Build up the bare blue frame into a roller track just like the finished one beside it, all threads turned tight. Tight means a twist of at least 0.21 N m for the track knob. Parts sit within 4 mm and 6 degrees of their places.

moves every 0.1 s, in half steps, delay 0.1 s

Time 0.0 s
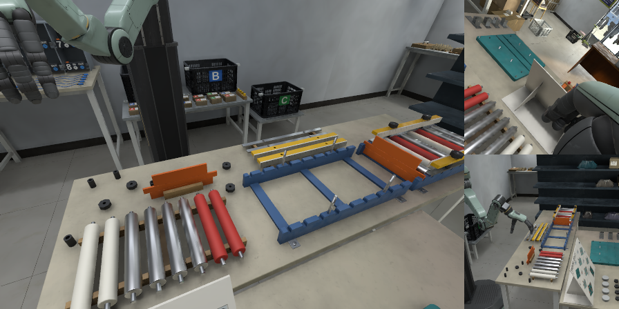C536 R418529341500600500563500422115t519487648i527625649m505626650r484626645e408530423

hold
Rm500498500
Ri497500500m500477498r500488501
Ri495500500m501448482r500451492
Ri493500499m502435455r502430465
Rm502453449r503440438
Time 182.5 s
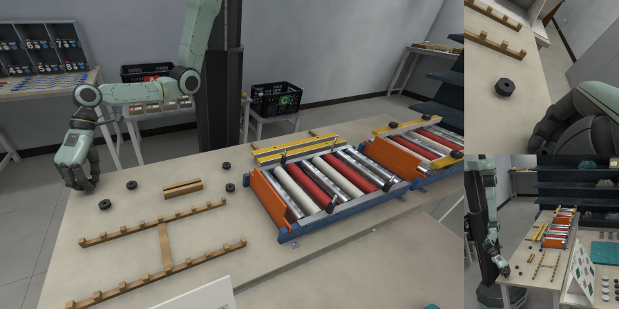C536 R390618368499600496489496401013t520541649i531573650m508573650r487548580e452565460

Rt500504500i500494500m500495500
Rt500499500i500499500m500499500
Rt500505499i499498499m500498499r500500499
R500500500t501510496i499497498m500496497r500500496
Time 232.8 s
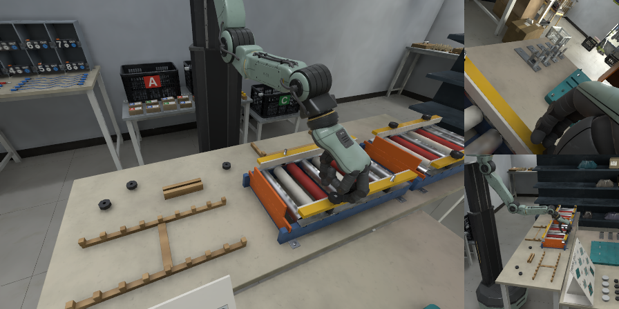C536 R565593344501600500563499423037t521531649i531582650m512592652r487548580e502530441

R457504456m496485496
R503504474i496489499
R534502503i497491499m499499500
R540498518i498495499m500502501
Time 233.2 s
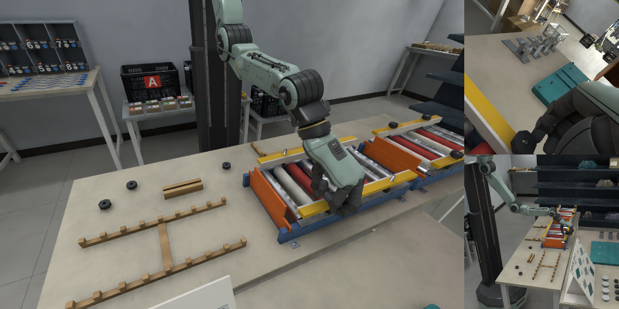C536 R560594335501600500562500421032t519530648i531583650m508580649r487548580e501527434

R524502516i499499500
R509502505
R498500500i501502500
hold
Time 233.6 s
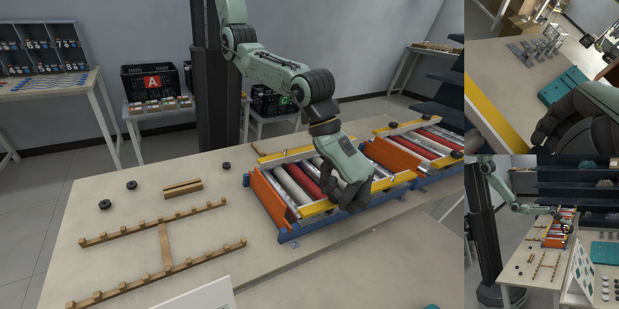C536 R565594338500600500562500421032t519530648i530581650m508582650r487548580e504527435

Rt500501500i501499500m500499500
R500500500t500504500i500496500m500495500
hold
Rt500504500i500496500m500495500
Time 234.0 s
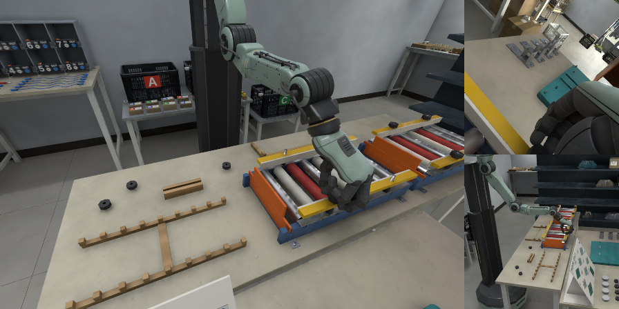C536 R564594338500600500562500421028t519532648i531579650m508580650r487548580e504527436

Rt500504500i500496500m500501500
Rt500499500i500501500m500499500
R500500500t501511497i499495498m500494497r500500499
Rt502522493i498489497m500488496r500500496
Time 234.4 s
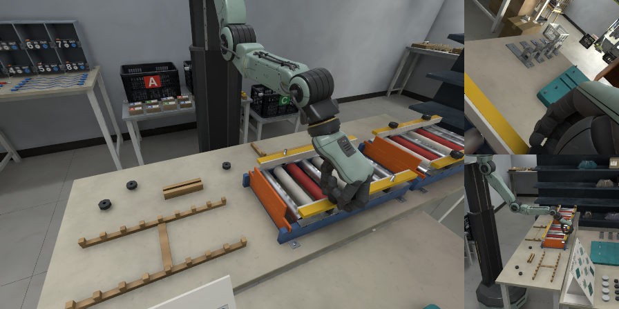C536 R564594338500600500562500421026t520534649i531578650m508579650r487548580e504527435

R500500500500502500500t502521494i498490497
R500498500500516500500t502523493i498489497m500489496r500500496
R500498500500532500500t502524492r500500497
R500498500500542500500t503526491i498488496m499488495r500500497
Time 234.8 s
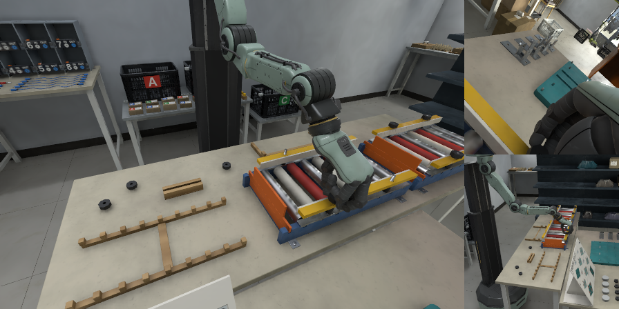C536 R564594338500600500555500416022t519536648i531576649m508577650r487548575e504528436

R498498498500544500500t505529489i498487495m499486494r500500497
R498498498498544502500t508532488i498485495m499483493r500501497
R496498496498544502500t511532488r500501497
R496498496500544500500r500501497
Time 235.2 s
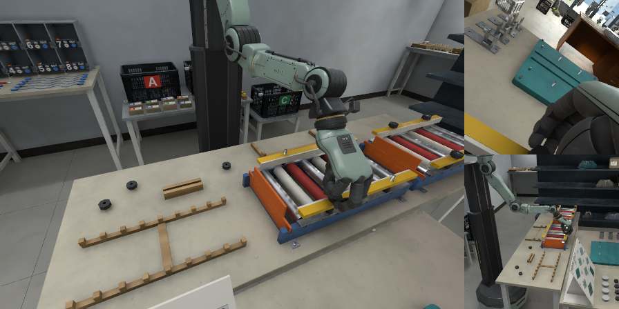C536 R565594338500600500526500403020t512537647i532574649m509578650r487549571e507528439

R496498498500544500500t515532487
R496498498500534502500t516532487i496487495r499501498
R498500500500500500500
hold
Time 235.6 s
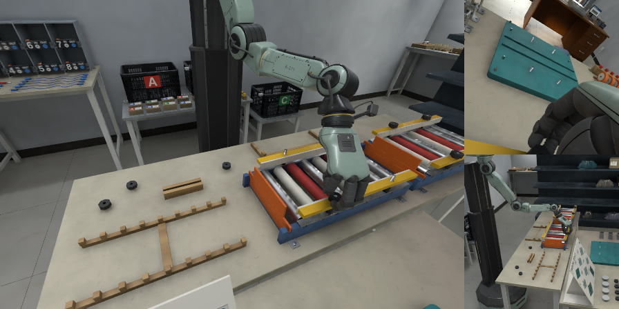C536 R565594338500600500502500400019t512537647i532574649m509577650r486550568e511527439

Rt517533487i496486495r500501499
hold
Rt517532487i497484494
R502500500
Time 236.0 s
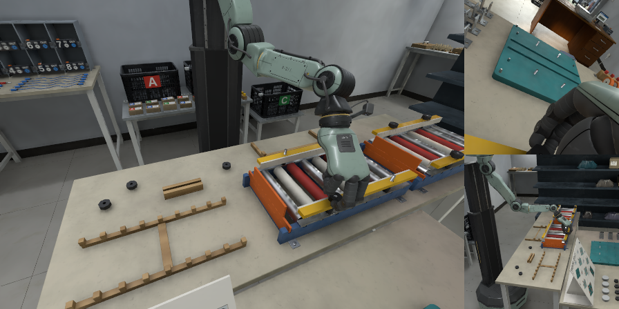C536 R565594338501600499507499400020t513537647i531576649m509577650r486551567e510528439

hold
Rt515526491i497487496m498487494
Rt506510498i498495499m499495498
Rt499500500i499500500m501500500
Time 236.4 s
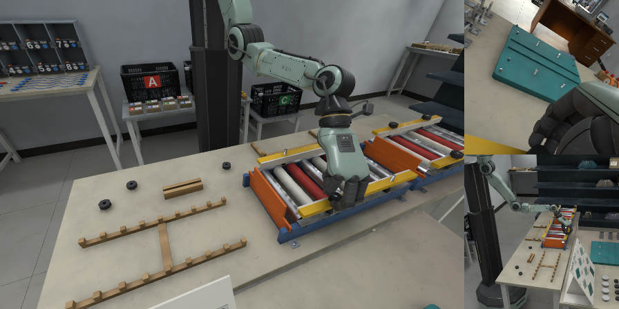C536 R565594338501600500507499400020t514537647i532575649m508577649r486551567e510528439

Rt500499500i500501500m501501500
R500500500
Rt502500500i500501500m500501500
Rt502498500i500503500m500503500
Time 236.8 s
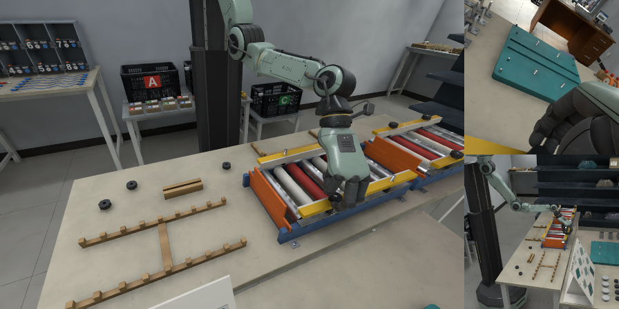C536 R565594338501600500506500400024t512535647i532577649m509578650r486551567e510527439

Rt504493500i500508500m500507500r500499503
R500500500t506490500i500509500m500509500r500498507
Rt505493501i499506500m500505500r501497508
Rt503497501r500498508
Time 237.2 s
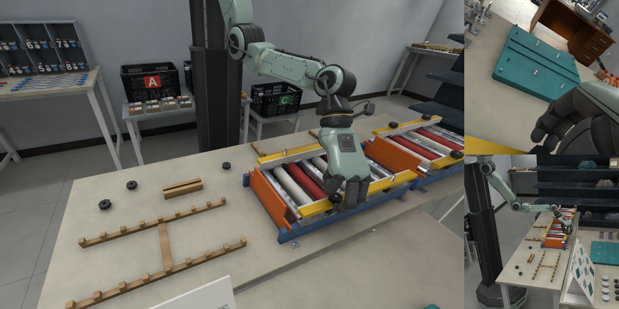C536 R565594338501600500506500400040t517527648i532585649m509586650r486550572e510527439

Rm499499500r500499506
R500498500
R500484500
R498470502
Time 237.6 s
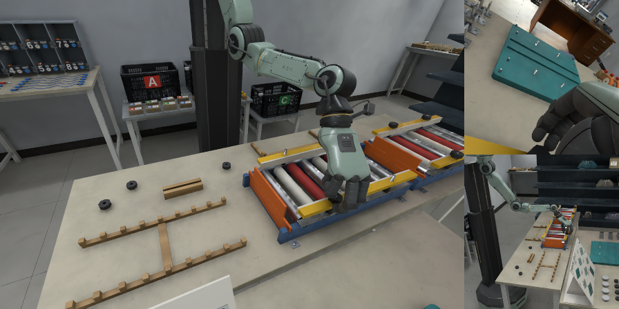C536 R565594338501600500506500400041t519526649i531586649m508586650r486548579e510527439

R483462512500492500500
R464460524498484500500
R442472540498476498500
R425486556498468498500
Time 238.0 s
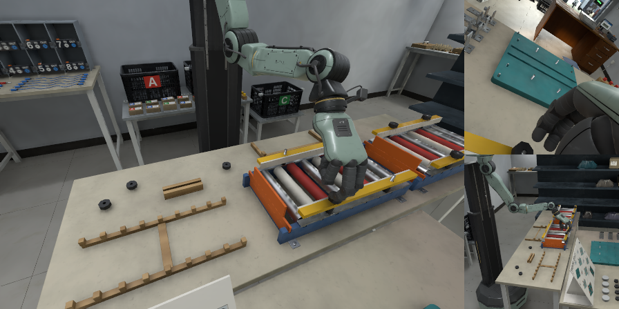C536 R560585342501600498514498401041t519526649i531586649m508586650r486548579e506531443

R414496565498462500500
R407504574500458500500
R401510580500456498500
R402514582500458498500
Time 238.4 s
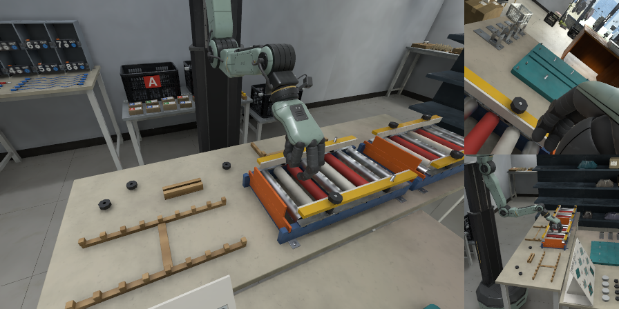C536 R541585356502600497542497409041t519526649i531586649m508586650r486548579e491539459

R404518582500458500500
R404524582500458500500
R405528580500458500500
R409538577502458500500
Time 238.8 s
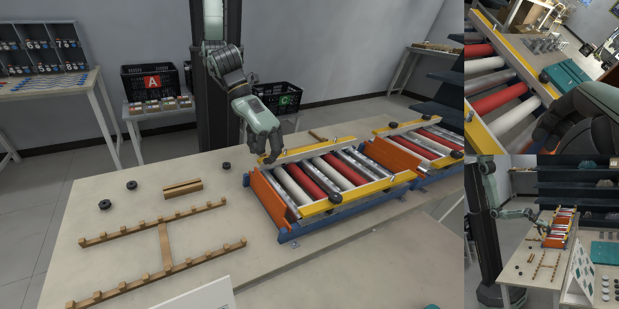C536 R520589374504600496569495427041t519526649i531586649m508586650r486548579e481543477

R413548575502456502500
R421560570500458502500
R432572563502462502500
R450570545502472504500
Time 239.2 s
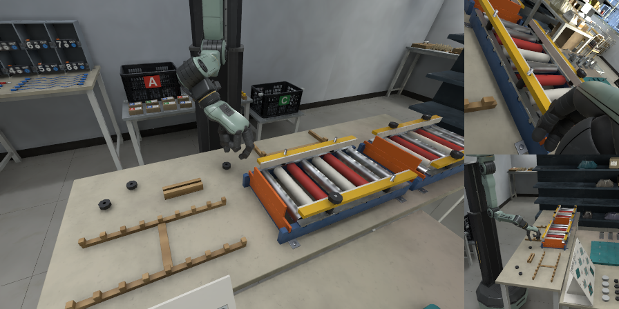C536 R502600390505600497588494452041t519526649i531586649m508586650r486548579e480543487

R472560525502484504500
R487540513502492502500
R496516504
hold
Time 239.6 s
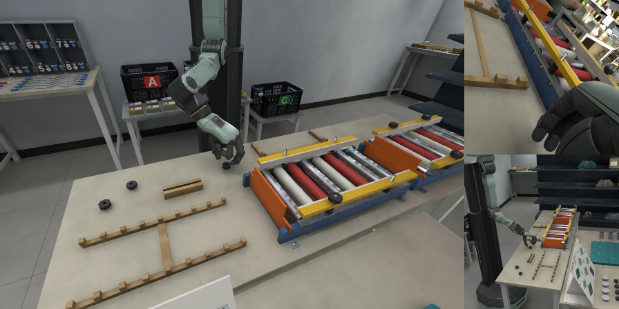C536 R496610395504600498593495463041t519526649i531586649m508586650r486548579e480543487

hold
R500502500
R500510500
R500518500
R500526500
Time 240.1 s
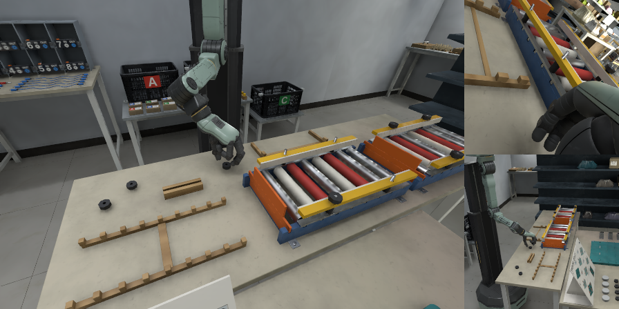C536 R496611395504600498593496463041t519526649i531586649m508586650r486548579e480543486

R500528500
R500522500
R500514500500498502500
R500508500
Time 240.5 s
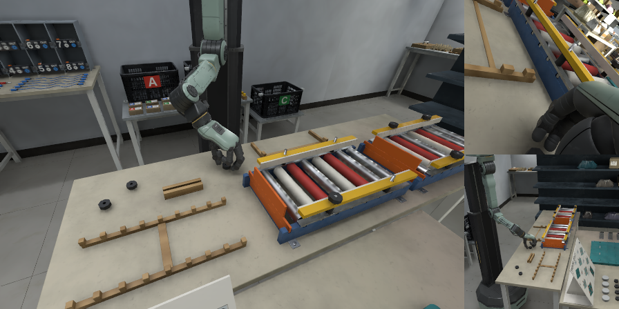C536 R496617395504600499593496463041t519526649i531586649m508586650r486548579e480543485

R500502500500500500500
hold
hold
hold
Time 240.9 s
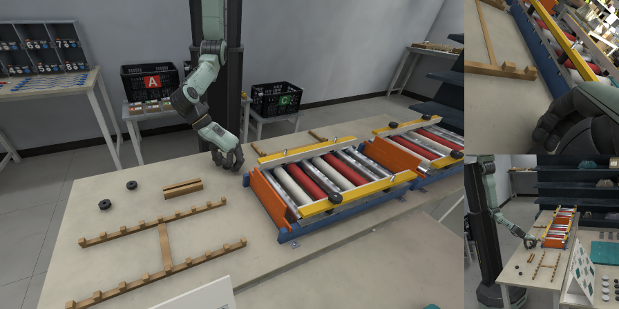C536 R496618395504600499593496463041t519526649i531586649m508586650r486548579e479543485

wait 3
R502500502
hold
R500500500
hold
Rt501504500i500498500m500497500
Rt501505500i500497500m500495500
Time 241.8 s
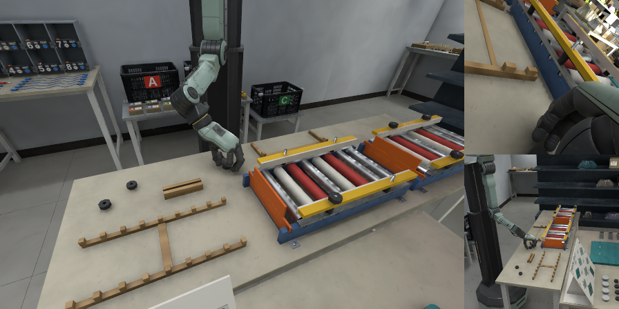C536 R496618395504600499593496463041t519526649i531586649m508586650r486548579e479543485

Ri500497500
Rt500504500i500497500m500495500
Rt500504500i500497500m500495500
Ri500497500m500495500
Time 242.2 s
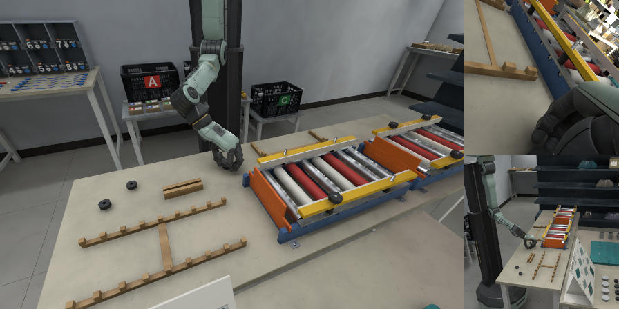C536 R496618395504600499593496463031t520531649i531582649m508580650r486548579e479543485

Rt500504500i500497500m500495500
Rt500499500i500497501m500501500
Ri500497501m500501500
Ri500496500
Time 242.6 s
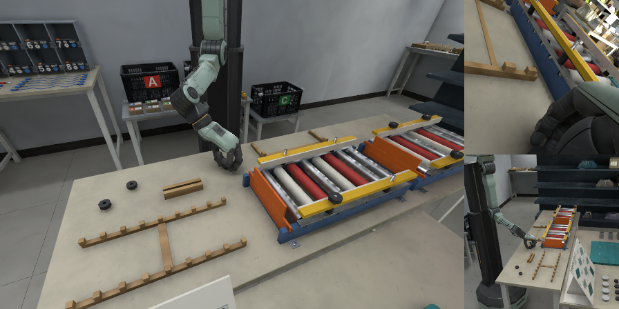C536 R496618395504600499593496463027t520532649i531579650m508578650r486548579e479543485

Ri500494500
Ri500494500
Rt500503499i500499499m500498499
Rt501508499i500499499m500496499r500501499
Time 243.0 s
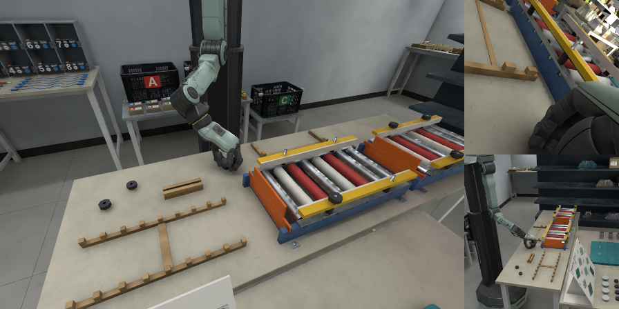C536 R496618395504600499593496463026t519531649i531574651m508578650r486548579e479543485

Rt501509499i499499499r500500496
Ri499497499m500497499
R500496500t500508498i499495498m500496498r500500496
R500490500t501509497i499494498m500495498r500500497
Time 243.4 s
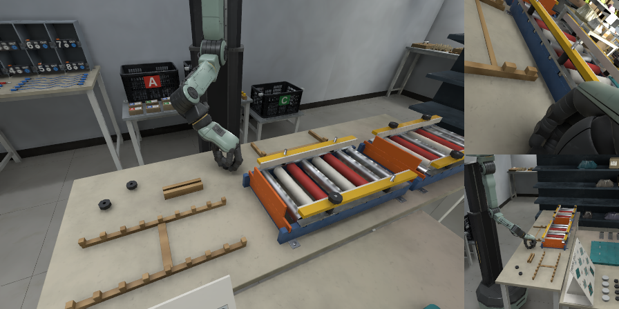C536 R496618395504600499593496463024t520533649i531575650m508577650r486548576e479543485

R500484500t501510497r500500497
R500478500r500501497
R506466497r500501497
R518446494500502500500
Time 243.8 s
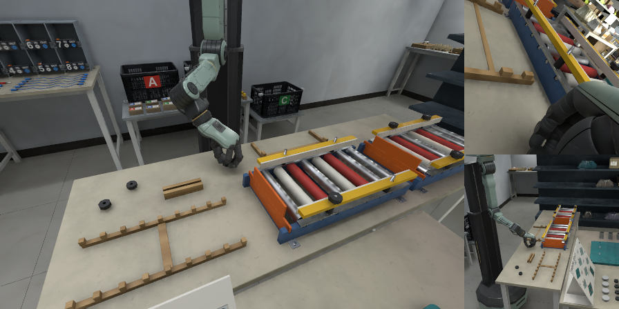C536 R496614395504600499593496463023t520534648i530575650m508576649r486549572e480543486

R537434490500504500500r500501497
R561432484500506498500t501511498
R582436476500506498500t501512497i499494498m500495498r500501498
R597440468500506498500t501514497i499493498m500494498r500502499
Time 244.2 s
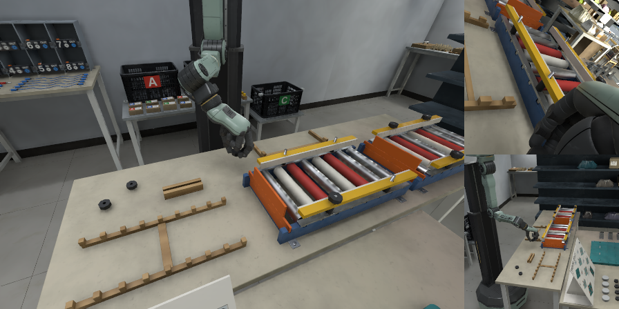C536 R507599393504600498592496460023t520534648i530575650m508576649r486550568e480543487

R607450463500508498500
R612460459500510498500
R614468459500508498500
R616476458500508498500
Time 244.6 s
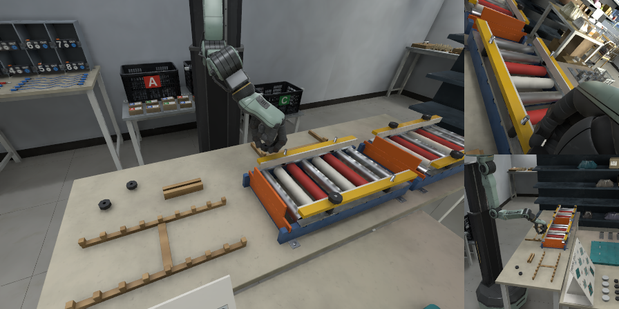C536 R530589385503600498589497454023t520534648i530575650m508577649r486552568e480543480

R618482458500508498500
R620488458498508498500
R620490458498506498500
R619492460500506498500
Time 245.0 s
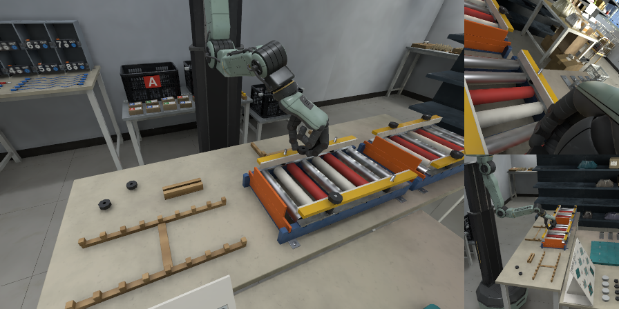C536 R556586376503600498586497449023t520534648i531575650m508577649r486552568e488541466

R619494460500508498500
R621496462498508498500
R621496464498506498500
R621498464498506498500
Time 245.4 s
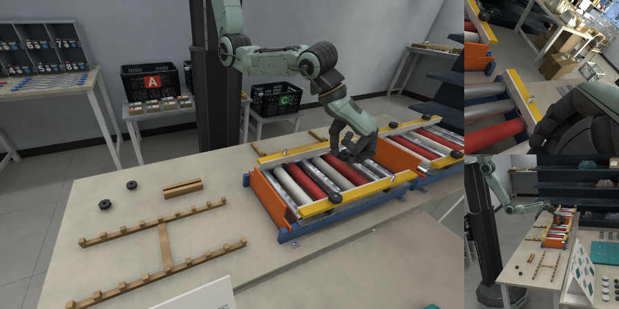C536 R583584368503600499583497445023t520534648i531575650m508577649r486552568e501536452

R613502465498508498500
R601506468498506498500
R582510474498504498500
R556516480498504498500
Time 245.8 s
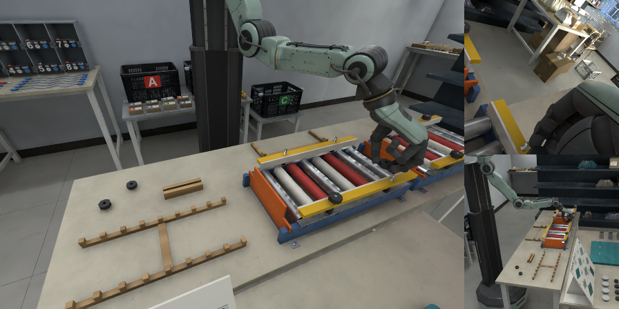C536 R607585361503600498581497441023t520534648i531575650m508577649r486552568e518525440

R531516489
R510510495
Rt501512497i499494499
Rt501509498i500496499m499495498
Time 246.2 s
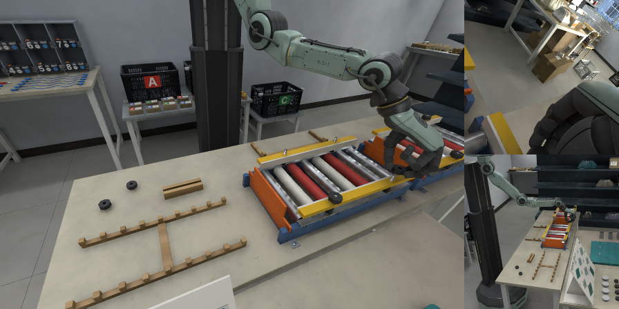C536 R613588359503600498580496440023t520534648i531575650m508577649r486552568e525518436

R498500498500500500500
hold
hold
hold
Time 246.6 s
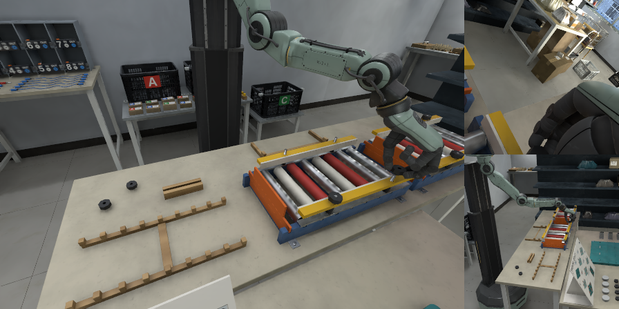C536 R613588359503600498580496440023t520534649i531575650m507576649r486552568e525518436

R498506498498500502500
R498510498498500504500
R500510500
R500510500
R498510500
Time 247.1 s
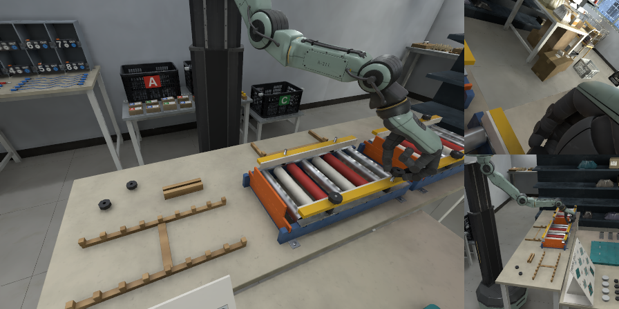C536 R612589358501600497580497440023t520534649i531575650m507576649r486552568e526518435

R498512502t501512497i499495499
R500514500t500511497
R502510498t500510498i499496499
R500510500
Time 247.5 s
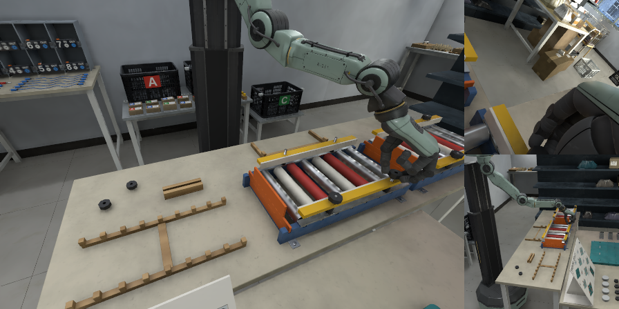C536 R612592358501600497580497440023t520534648i531575650m507576649r486552568e526517435

R498508500
Ri499496499
Rt501512497i499495499
Rt501514496i499494498m500494498
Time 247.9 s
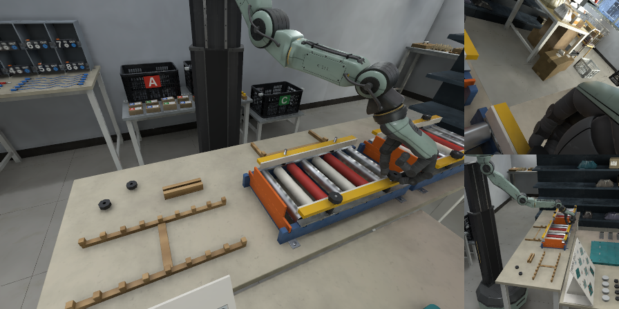C536 R612593358502600497580497440023t520534649i531575650m507576649r486552568e527517435

Rt501515496i499493498
R500500500
Rt501514496
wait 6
Rt501511497i499495498m500495498
R500502500t500504499i500498499m500498499
Rt500499500i500501500m500501500
R500504500
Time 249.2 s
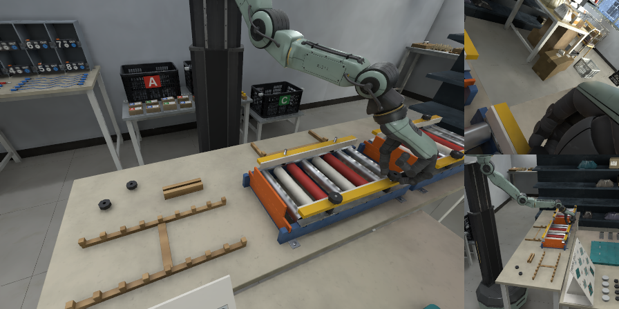C536 R612593358502600497580497440023t520533648i531575650m507577649r486552568e526517435

Ri500501500m500501500
R500502500t500499500i500501500m500501500
Rt500498500i500503500m500503500
Rt500496500i500504500m500504500
Ri500503500m500502500
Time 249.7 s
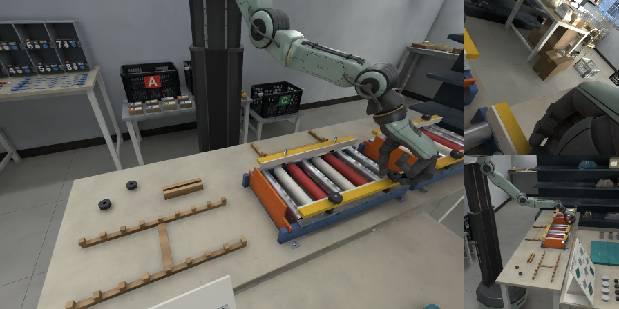C536 R612593358501600497580497440027t520531648i531577650m507579649r486552568e527517435

Rt500499500i500504500m500501500r500498504
Rt500501500m500501500r500499506
Rr500499506
R500500498r500499506
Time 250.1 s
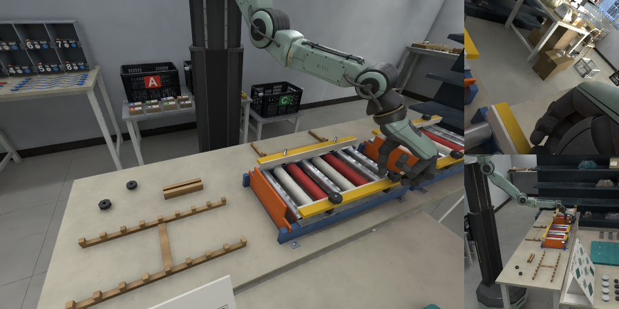C536 R612593358501600497580497440033t519529648i531582650m507581649r486550571e527517435

R502500484502500502500r500498505
R503498470504500502500r500498505
R504496459504500502500
R509496469502500502500
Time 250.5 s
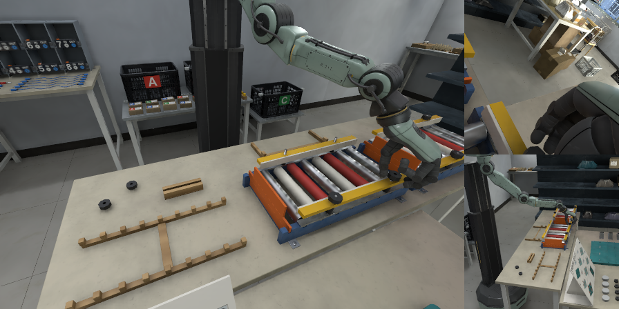C536 R613593356500600499580499440037t520526649i531582650m507582649r486549578e529513431

R518496502t500505499
R527498531500500500500t500508499
R535498545t504510499
R533498547t510511500m501500501
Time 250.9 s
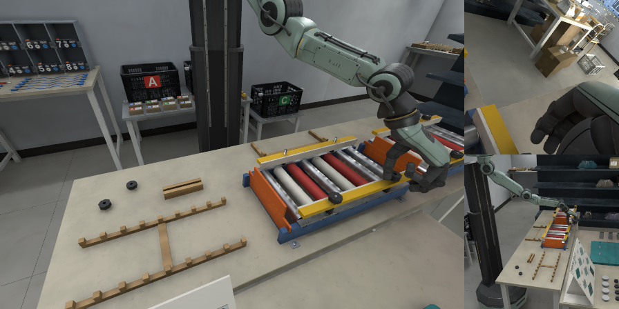C536 R615593354499600500580501440040t511523648i531582650m507582649r486548580e532508428

R514498545t515516499
R490500541t510517498
R470504537t503504499
R460500520t498496501
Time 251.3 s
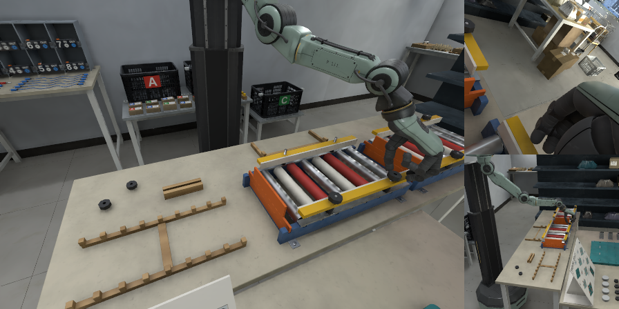C536 R618593364500600500580500440028t522535648i531582650m508582650r486548580e530516436

R458498484t496494501
R459502452t497495501
R449504433m498492497
R454506442m497487496
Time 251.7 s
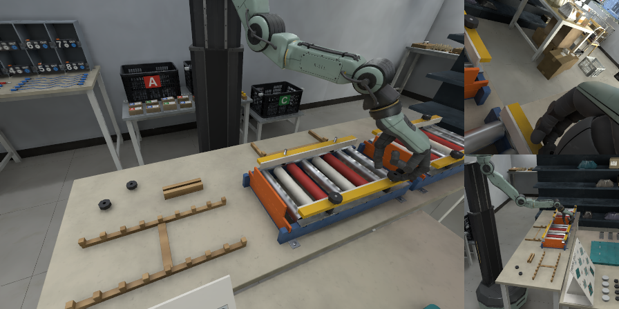C536 R611592362500600499581499441038t520531649i531583650m510593653r486548580e524520437

R482504462i497492499
R518500480i498492499m500499500
R541498488i499498500m500502501
R545502490
